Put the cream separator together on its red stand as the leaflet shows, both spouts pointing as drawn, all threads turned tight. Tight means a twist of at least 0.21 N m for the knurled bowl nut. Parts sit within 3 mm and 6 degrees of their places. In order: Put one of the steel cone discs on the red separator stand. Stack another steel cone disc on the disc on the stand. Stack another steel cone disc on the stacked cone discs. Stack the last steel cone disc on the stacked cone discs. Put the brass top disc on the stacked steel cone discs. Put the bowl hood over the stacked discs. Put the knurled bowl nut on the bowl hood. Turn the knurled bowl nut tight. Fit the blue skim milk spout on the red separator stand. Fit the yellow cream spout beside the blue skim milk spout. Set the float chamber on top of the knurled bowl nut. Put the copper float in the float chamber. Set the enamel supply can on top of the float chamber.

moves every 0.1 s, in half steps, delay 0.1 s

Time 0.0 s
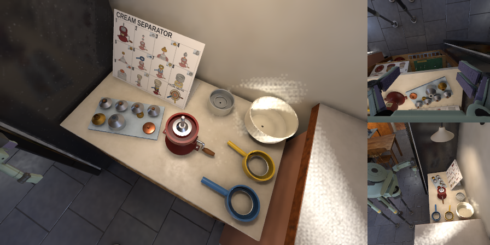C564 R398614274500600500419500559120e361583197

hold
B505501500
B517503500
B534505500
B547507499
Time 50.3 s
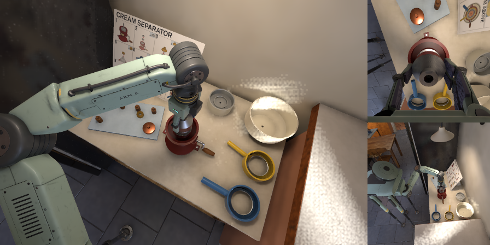C564 R504624313500600500559500581067e422578279

R500530500e495512504
R500518500e496508502
hold
hold
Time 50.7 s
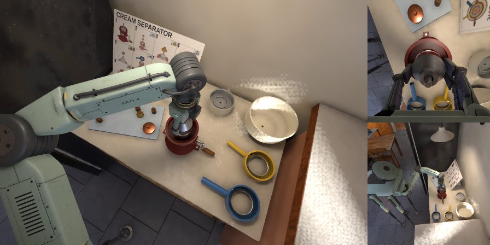C564 R504630313500600500559500581067e421580279

R500506500500500500511
hold
hold
hold
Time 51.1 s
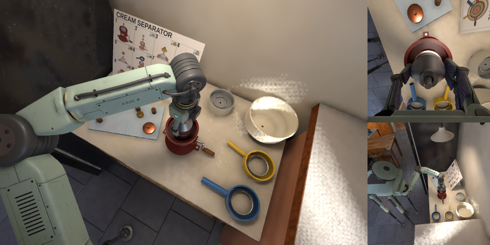C564 R504631313500600500559500581075e421581279

hold
hold
R497474500
R496452502500496500500
R482452511500478500500e498474486
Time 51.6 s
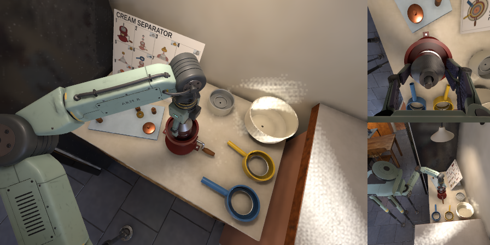C564 R504629313500600500559500581078e421580279

R465474521500458500500
R446496533500440500500e470512490
R438512537498430499464
R437522538498424499500
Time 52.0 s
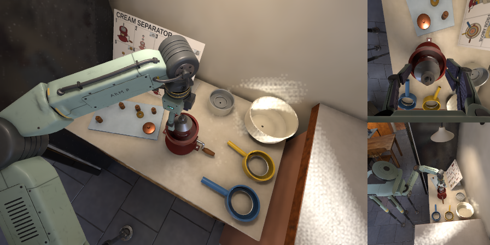C564 R497623317500600500536500593078e418578277

R441524536500422500500e471496482
R445524534499424502500e477492481
R445524534500422500500e477508488
R448526531502424501500e474526496
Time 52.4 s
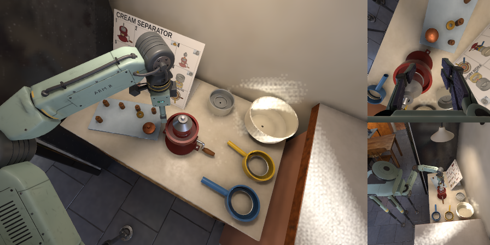C564 R485627324500600499482501598054e412579273

R448528531502422501500e476522495
R450530531500422500500e483508493
R452530529500424500500e484500488
R452534529500422500500e485500489
